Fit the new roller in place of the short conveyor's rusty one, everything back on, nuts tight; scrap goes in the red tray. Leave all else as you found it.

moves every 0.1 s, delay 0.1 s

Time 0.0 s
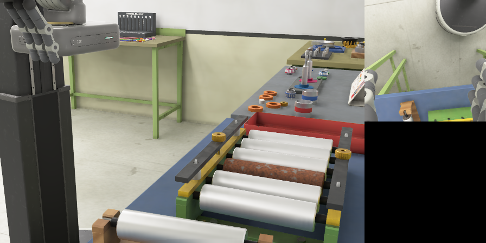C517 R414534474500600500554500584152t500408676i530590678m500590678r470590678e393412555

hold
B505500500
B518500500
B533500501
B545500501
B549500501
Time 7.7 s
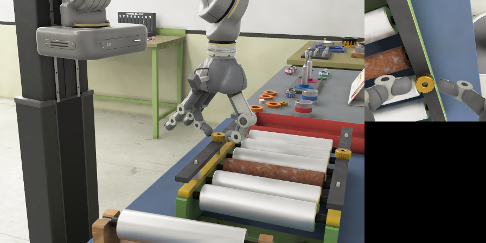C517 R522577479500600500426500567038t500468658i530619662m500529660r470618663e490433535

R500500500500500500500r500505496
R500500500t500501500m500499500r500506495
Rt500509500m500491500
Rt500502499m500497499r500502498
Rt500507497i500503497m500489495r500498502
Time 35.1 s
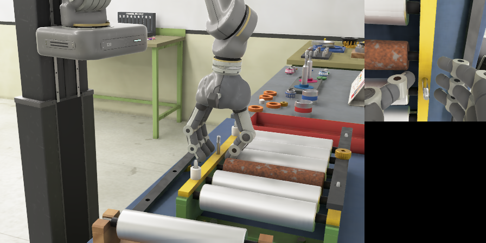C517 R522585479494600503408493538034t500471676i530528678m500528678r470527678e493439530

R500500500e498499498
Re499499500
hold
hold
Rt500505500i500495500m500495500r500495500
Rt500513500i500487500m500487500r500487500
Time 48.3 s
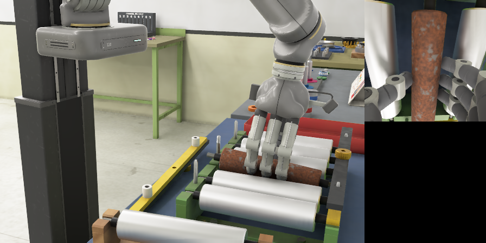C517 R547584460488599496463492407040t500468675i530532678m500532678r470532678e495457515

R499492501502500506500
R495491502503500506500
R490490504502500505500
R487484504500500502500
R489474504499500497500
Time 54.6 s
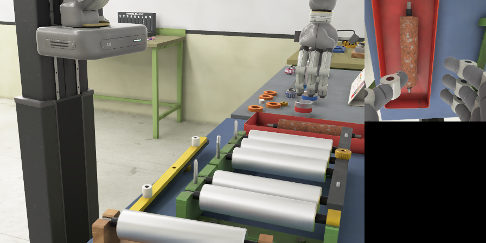C517 R592563552497600493461493408056t500459676i530538678m500538678r470538678e512444564

R473499454e484487477
R474499454500499500500
R473499454
R473500454
R473500453500499501500
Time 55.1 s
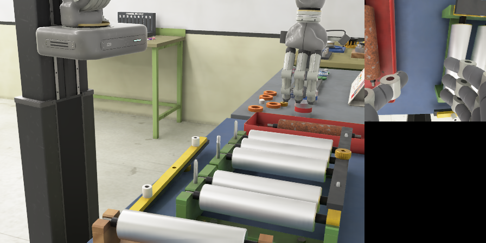C517 R577562527497600493463493408056t500459676i530538678m500538678r470538678e502436551

R473500453
R473500454500499500500
R473499454e484496478
R473500454499499500500e484498478
R473500453
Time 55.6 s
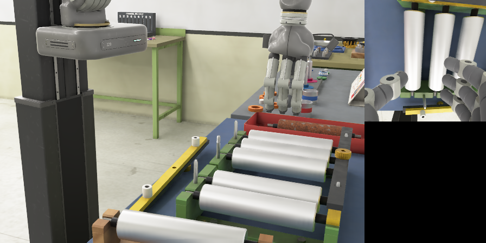C517 R561562501497600493464493407056t500459676i530538678m500538678r470538678e493433540

R473500454500499500500
R473500454
R473500453
R473500453500499500500
R473500454
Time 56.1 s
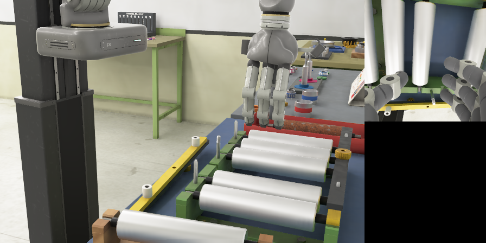C517 R546563475497600493466493406056t500459676i530538678m500538678r470539678e485434528

R473499454499499500500
R473500454e486508478
R473500454e486510477
R473500453500499500500e487512478
R473500454e487513478
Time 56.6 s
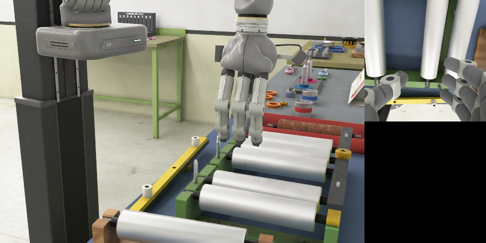C517 R530562449497600493467492406056t500459676i530538678m500538678r470539678e477438517

R473499454
R473500454499499500500
R473500454
R473500454500499500500
R473501454500499500500
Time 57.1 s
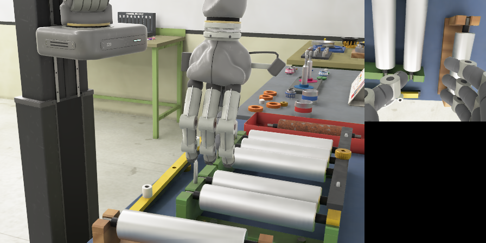C517 R515562424497600493469492405056t500459676i530538678m500538678r470539678e471447505

R474504455
R478513461499499500500
R483521470
R490521482
R497516493
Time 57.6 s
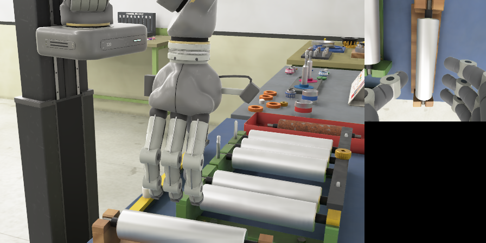C517 R502569403497600493471493405056t500459676i530539678m500539678r470539678e466464493

R500508500
R500502501
hold
hold
R500504500
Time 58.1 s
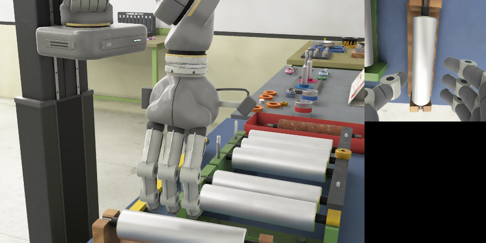C517 R502572402497600493471492405056t500459676i530539678m500539678r470539678e466467492

R500509500
R500517501
R500523500
R500526500
R500524500e497513496
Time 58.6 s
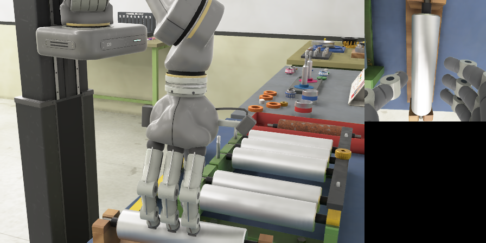C517 R502581403497600493471492405056t500459676i530539678m500539678r470539678e466471490

R500518500
R500511500
hold
hold
hold
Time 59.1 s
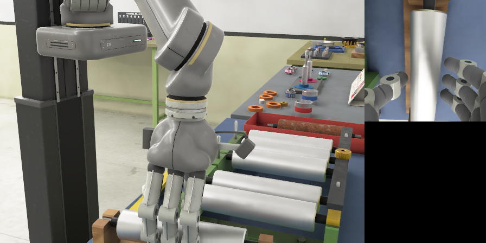C517 R502588403497600493471492405056t500459676i530539678m500539678r470539678e466476489

R499500500
Rt500504500i500496500m500496500r500496500
Rt500505500i500495500m500495500r500495500
Rt500505500i500495500
Rt500505500i500495500m500495500r500495500
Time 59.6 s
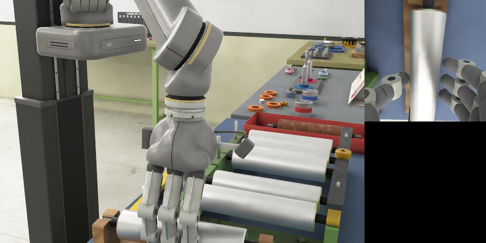C517 R502588403497600493471492405050t500462676i530535678m500535678r470535678e466476489

Rt500505500i500495500m500495500r500495500
Rt500499500i500495500
Rt500505499i500498500m500498500r500498500
Rt500517495i500492498m500493498r500493498
Rt500529490i500487496m500488496r500488496
Rt500532488i500485495m500485495r500485495
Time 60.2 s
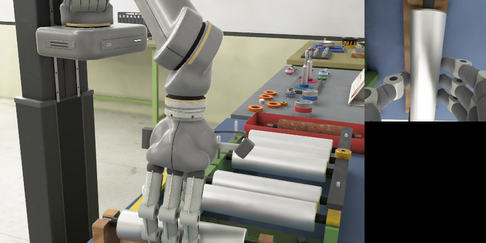C517 R502588403497600493471492405043t500465676i530531678m500531678r470531678e466476489

Ri500483495m500484495r500484495
Rm500484496r500484496
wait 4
R501498500
hold
hold
hold
R500496500
R500493500
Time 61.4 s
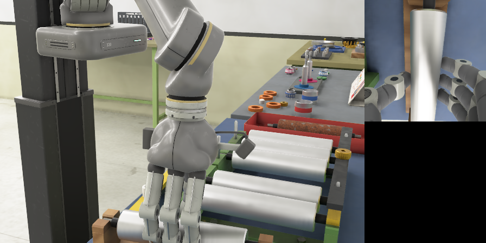C517 R502588403497600493471492405041t500466675i530531678m500531678r470531678e466476489

R500486500
R500478500
R500465501
R500456502
R504456508
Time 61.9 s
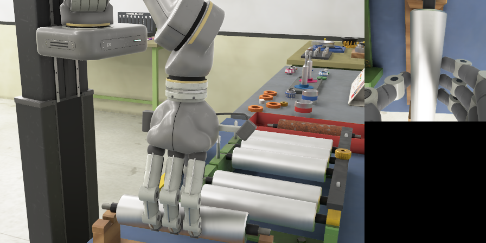C517 R502579402497600492471492405041t500466675i530531678m500531678r470531678e466470490

R509462516500501500500
R517474527501502501500
R524486537501502502500
R528495544501501502500
R528497546501501502500
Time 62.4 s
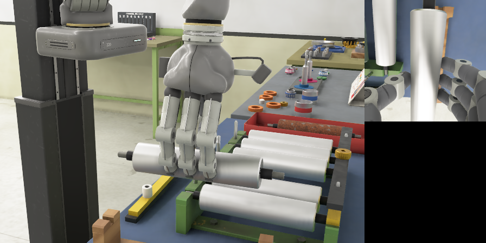C517 R509562414496600493469492405041t500466675i530531678m500531678r470531678e469454499

R527498546501502502500e514483519
R528499545501502502500e514486519
R529499545501502502500e516488520
R529498545501502502500e516489520
R528498546501502502500
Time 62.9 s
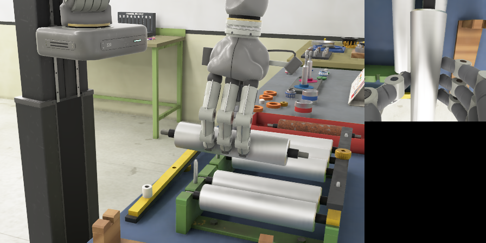C517 R525562438492600494466492406041t500466675i530531678m500531678r470531678e477445510

R527499544501501502500
R524505537501501502500
R520512528502501503500
R513522515502501505500
R508529505502500505500
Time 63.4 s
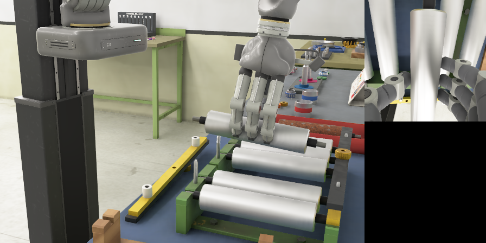C517 R539565460488599496464492407041t500466675i530531678m500531678r470531678e487443519

R504525501502500504500
R502514499502500502500
R500505500501500501500
hold
hold
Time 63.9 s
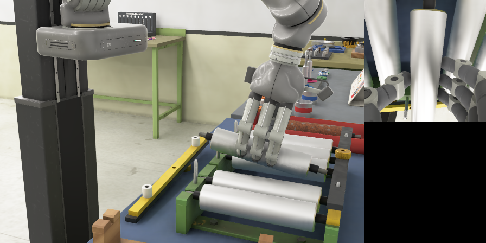C517 R542576461481598499464492407041t500466675i530531678m500531678r470531678e494454517

hold
R501500500
R502504500
R503508499
R504510498500500501500
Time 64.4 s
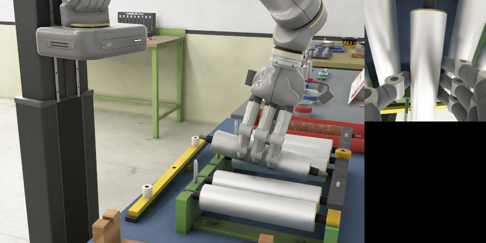C517 R542578461481598499464492407041t500466675i530531678m500531678r470531678e494454517

R504508498
R503505499
R502501500
hold
hold
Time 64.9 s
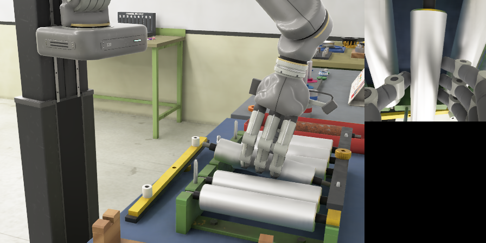C517 R544582460480598499464492407041t500466675i530531678m500531678r470531678e496459516

hold
R501498499500500499500
R502498499
R503498499
R504498499
R504498499
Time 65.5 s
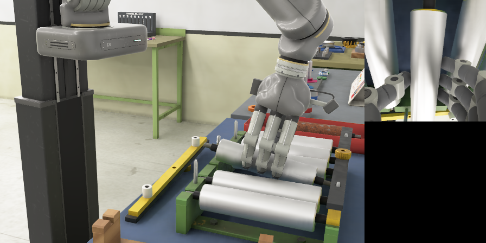C517 R545582460481598499464492407041t500466675i530531678m500531678r470531678e497459515

R503498499
R502498499
hold
hold
hold
